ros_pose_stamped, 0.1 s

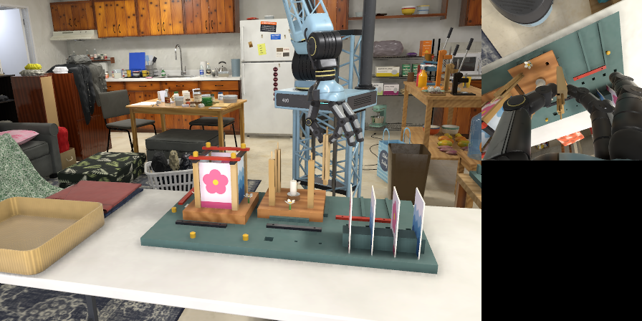R 535 359 258, 0 6 -100, -4 100 6, 11, tips 0 -18 175, 30 95 176, 0 16 177, -30 95 176. Base. Camera 1642 988 542, -71 -64 -27, -66 75 -3
pose: {position: {x: 0.5350, y: 0.3593, z: 0.2581}, orientation: {x: -0.019, y: 0.999, z: 0.032, w: 0.000}}
gripper: {position: 0.0109}
thumb: {thumb_x: 0.0000, thumb_y: -0.0183, thumb_z: 0.1750}
index: {index_x: 0.0303, index_y: 0.0951, index_z: 0.1760}
middle: {middle_x: 0.0000, middle_y: 0.0159, middle_z: 0.1774}
ring: {ring_x: -0.0303, ring_y: 0.0952, ring_z: 0.1759}
base: {forward: 0.0000, left: 0.0000, turn_left: 0.000}

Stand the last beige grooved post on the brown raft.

pose: {position: {x: 0.5339, y: 0.3331, z: 0.2526}, orientation: {x: -0.146, y: 0.989, z: 0.032, w: -0.004}}
gripper: {position: 0.0005}
thumb: {thumb_x: 0.0000, thumb_y: 0.0059, thumb_z: 0.1636}
index: {index_x: 0.0303, index_y: 0.0952, index_z: 0.1760}
middle: {middle_x: 0.0000, middle_y: -0.0209, middle_z: 0.1570}
ring: {ring_x: -0.0303, ring_y: 0.0949, ring_z: 0.1761}
base: {forward: 0.0001, left: 0.0000, turn_left: 0.000}
